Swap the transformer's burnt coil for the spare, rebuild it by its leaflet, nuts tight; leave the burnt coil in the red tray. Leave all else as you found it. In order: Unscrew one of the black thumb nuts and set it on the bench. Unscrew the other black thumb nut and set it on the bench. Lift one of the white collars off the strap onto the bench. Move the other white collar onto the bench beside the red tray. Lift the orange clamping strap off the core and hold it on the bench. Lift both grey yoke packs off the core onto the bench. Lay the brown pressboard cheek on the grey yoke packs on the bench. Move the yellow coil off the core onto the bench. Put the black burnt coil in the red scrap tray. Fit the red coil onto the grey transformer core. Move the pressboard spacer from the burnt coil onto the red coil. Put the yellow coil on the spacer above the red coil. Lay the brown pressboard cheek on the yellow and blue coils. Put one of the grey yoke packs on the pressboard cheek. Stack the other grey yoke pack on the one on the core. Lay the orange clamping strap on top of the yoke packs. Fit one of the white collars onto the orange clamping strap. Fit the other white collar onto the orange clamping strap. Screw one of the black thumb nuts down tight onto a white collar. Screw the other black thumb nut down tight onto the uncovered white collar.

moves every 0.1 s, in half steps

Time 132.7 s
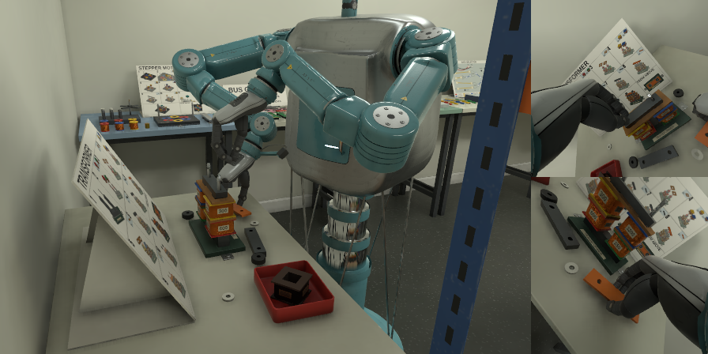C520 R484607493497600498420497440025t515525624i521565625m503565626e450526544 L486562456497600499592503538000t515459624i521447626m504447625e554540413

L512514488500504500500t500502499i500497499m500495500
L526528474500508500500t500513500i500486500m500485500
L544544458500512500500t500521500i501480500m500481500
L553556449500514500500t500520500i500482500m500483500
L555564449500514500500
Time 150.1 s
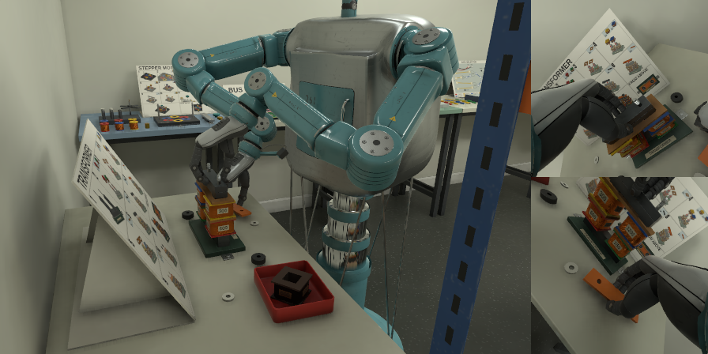C520 R484607493498600498420497440025t515525624i522565625m504565626e450526544 L476575458496600500593504537026t515475624i521434626m504434625e553552421

Lt500507500i500491500m500492500
Lt500505500
Lt500502500
hold
hold
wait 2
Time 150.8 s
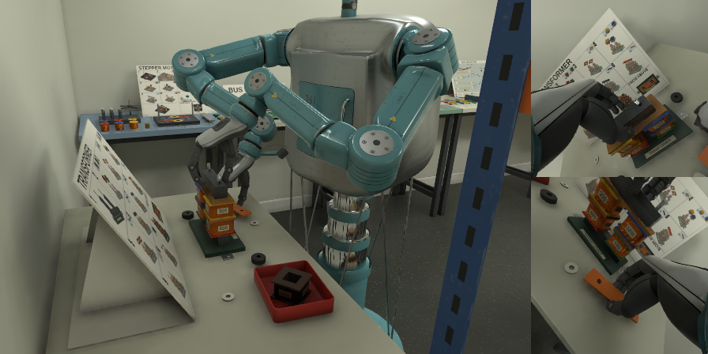C520 R484607493498600498420497440025t515525624i522565625m504565626e450526544 L476575458496600500593504537040t515481624i521425626m504426625e553552421

L500480502
R500496500 L500460498e485476494
R500474500 L503452481500502500500
R500446500 L509456458500504498500
R502420500e489446506 L517468432500508498500
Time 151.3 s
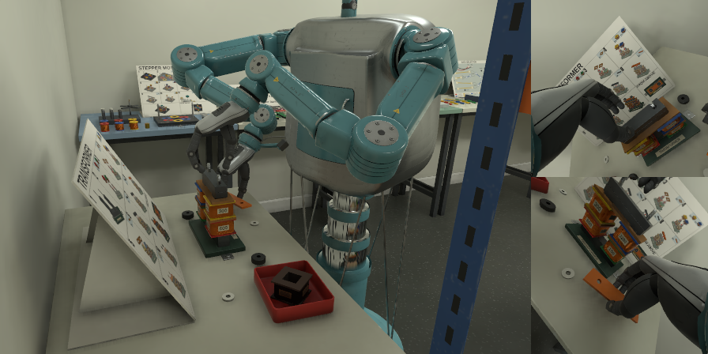C520 R484600493498600498420497440025t515525624i522565625m504565626e449523545 L477566453497600500594503535040t515481624i521425626m504426625e552547418

R502404498e490432504 L520480412500512498500
R505400491500502500500e496432499 L523492401500512498500
R511406482500504500500e502442488 L521500403500512498500
R522420462502508500500e517456457 L520516410500512498500
R529434441502512500500e528468435 L521530414500512500500
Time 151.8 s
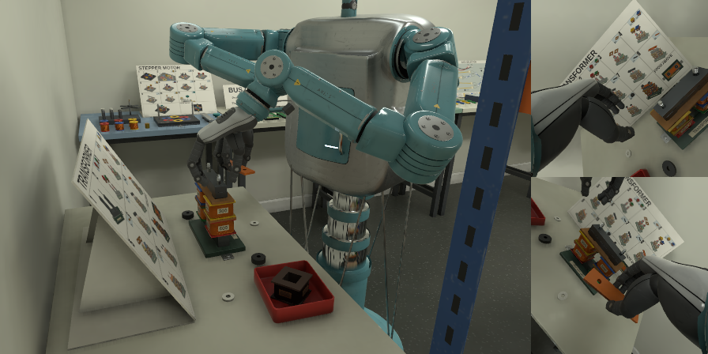C520 R487576488498600498418497443025t515525624i522565625m504565626e449508542 L482566429498600500597502525040t515481624i521425626m504426625e568543407

R518446424500516500500e530476434 L519548416500512500500
R499454419500518500500e528480447 L518560420500512498500
R473462417500518500500e521482464 L517568426500512498500
R454466416498516500500e516484475 L517568426500512498500
R447470419498516500500e517486477 L517570428500512498500
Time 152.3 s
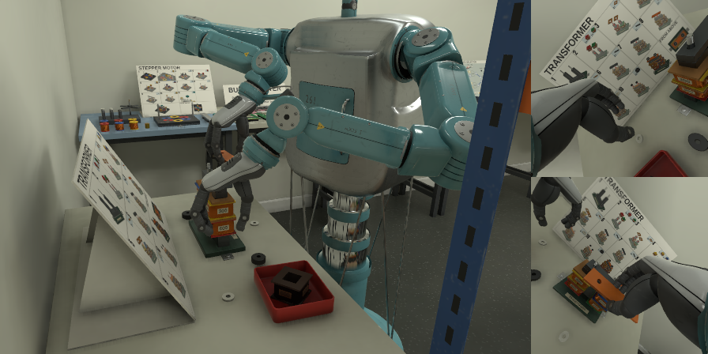C520 R482565466497600499410497456025t515525624i522565625m504565626e455502529 L487582408500600501599500514040t515481624i521425626m504426625e582544404

R450476427498516500500 L514568435500510500500
R466500453 L509558458498506500500
R487526480 L505548483
R495524497 L502528498
R500510500 L500510500
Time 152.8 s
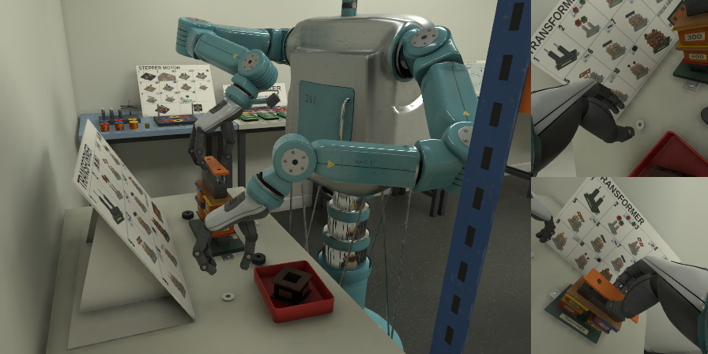C520 R476567458497600499408497462025t515525624i522565625m504565626e458504526 L489594401500600500600500510040t515481624i521425626m504426625e585546405

hold
hold
R500500500500502500500
Rt500516496i499492498m500493497
hold
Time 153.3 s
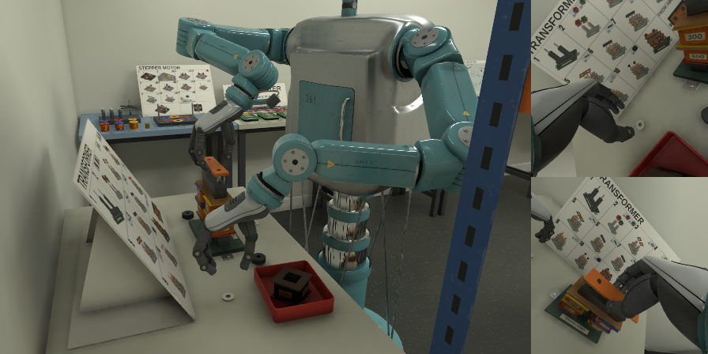C520 R476567458497600499407497462025t515525624i521565625m504565625e458504525 L489594401500600500600500510040t515481624i521425626m504426625e585546405

Lt500501500i500499500
Lt500507501i499491501m500510495
Lt500519501i497480501m501522479
Lt500527499i495474498m502529461
Lt500524498i495478497m502520456
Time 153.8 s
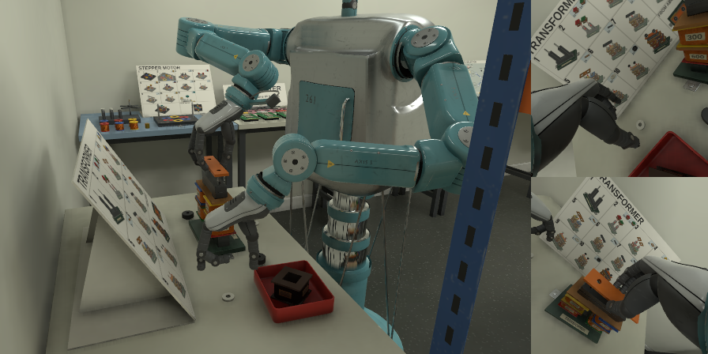C520 R476567458497600499407497462025t515525624i521565625m503565625e458504525 L489594401500600500600500510059t515502625i517403626m505453596e585546405

Lt501515497m501508472
hold
Lm500500496
Lt500501500
hold
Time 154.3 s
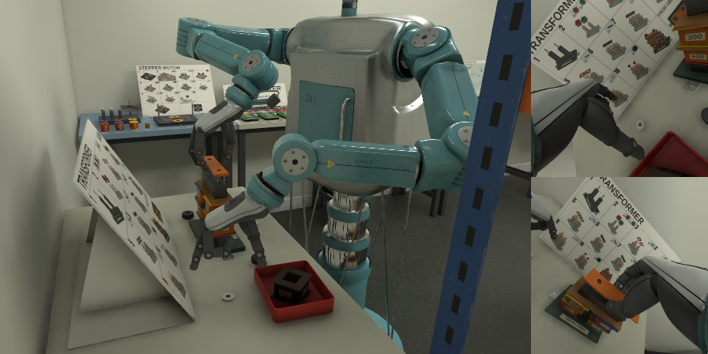C520 R476567458497600499407497462025t515525624i521565625m503565625e458504525 L489594401500600500600500510072t515512623i515394624m506456575e585546405

hold
hold
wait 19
R498502500502498500500 L500504500t500498501i500506502
R498506500502496500500 L500508500t500493502i500513502
R498510500 L500512500t500488501i500517497
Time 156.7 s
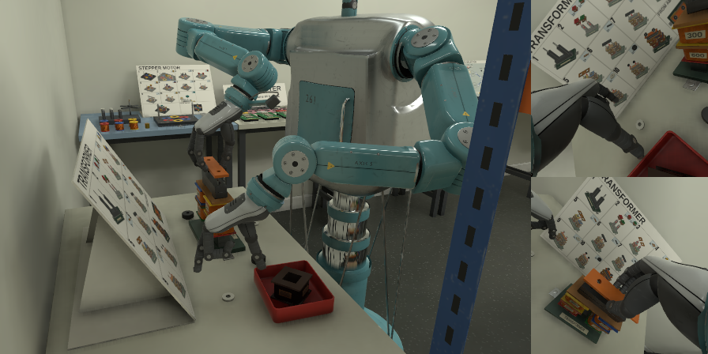C520 R476568458497600500408497461025t515525624i521565625m503565625e458504525 L489595401500600500600500510064t515509624i515404626m506456574e585547406

R500510500500498498500 L500512500t500488501i500513495
R500506500 L500512500t500490500i500510488
R500502500500500500500 L500510500t500494499i501511485
L500510500t500498497i501511488
L500510500t500495494i501510494
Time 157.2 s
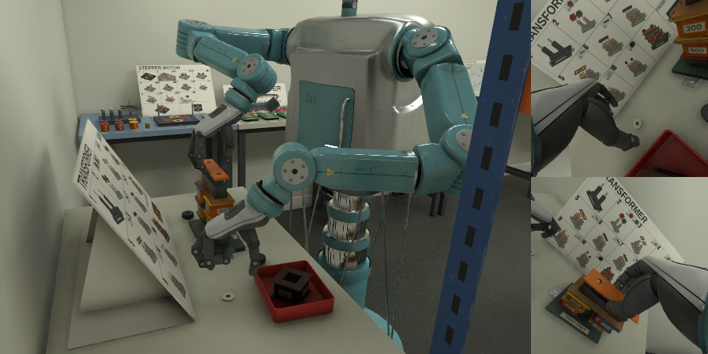C520 R476569458498600499408498460025t515525624i521565625m503565625e458505526 L489598401500600500600500510041t515496624i516424608m506456574e585548406

L500512500t501490486i501507499
L500510500t500489484
L500510500t500490487
L500510500500502500500t500491494
L500512500t500497500i500501499
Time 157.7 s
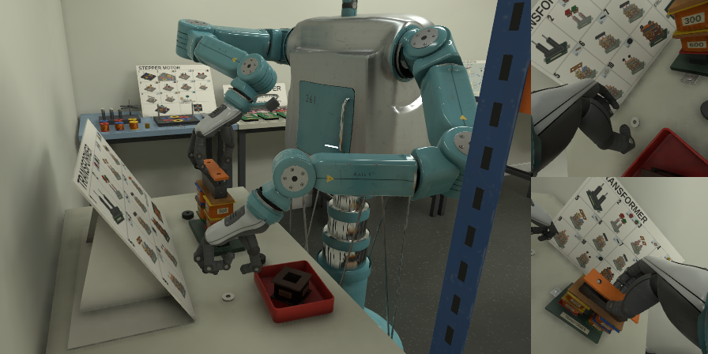C520 R476569458498600499408498460025t515525624i521565625m503565625e458505526 L489601401500600500600500509022t516480607i517430608m506456574e585549407

L500512500t500499500i500504499m500500499
L500512500t501498499i500501500m500500499
L500510500t501496498i500499500m500500501
Rt499516496m501494498 L500510500t500497499i500500499m500500501
L500510500t500498500i500499500
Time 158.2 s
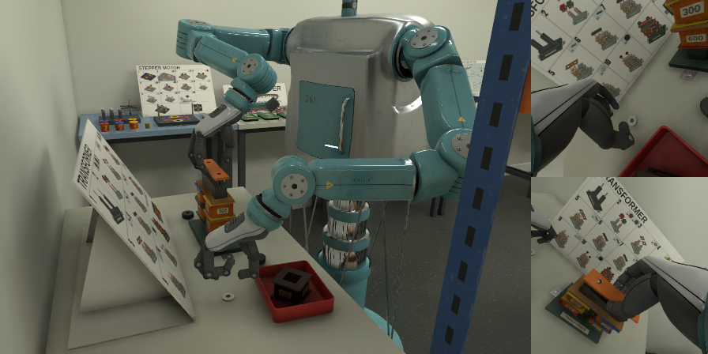C520 R476569458498600499408498460025t514525624i521565625m504565625e458505526 L489604401500600500600500509018t517477606i517431607m506457575e585550407

L500512500
L500512500
L500510500
L500510500
hold
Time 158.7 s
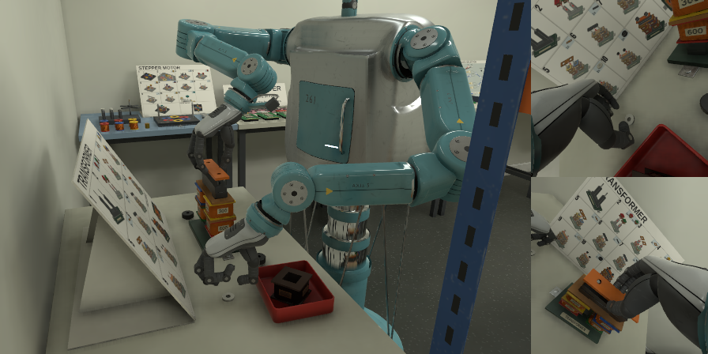C520 R476569458498600499408498460025t514526624i521565625m504566625e458505526 L489606401500600500600500509017t517476607i517431607m506457575e584551408

hold
hold
R500508500
R500514498500502498500
R500512498
R502506498
